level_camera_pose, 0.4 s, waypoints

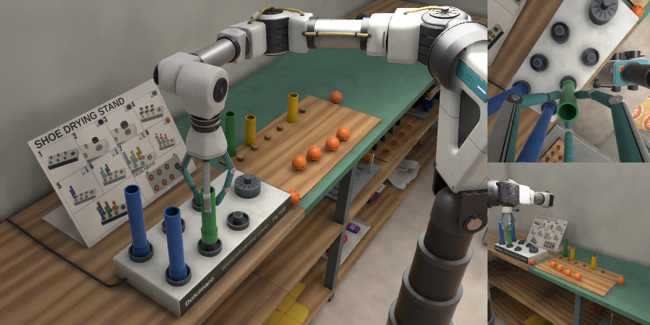R -71 723 847, 0 100 0, 88 0 -48, 27, tips 0 -21 198, 16 9 199, -17 10 199. Base. Camera 1742, 1 58 81, 100 -1 0
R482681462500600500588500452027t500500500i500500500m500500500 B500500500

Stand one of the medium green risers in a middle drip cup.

R482684462500600500588501452011t500511497i483490494m517491494
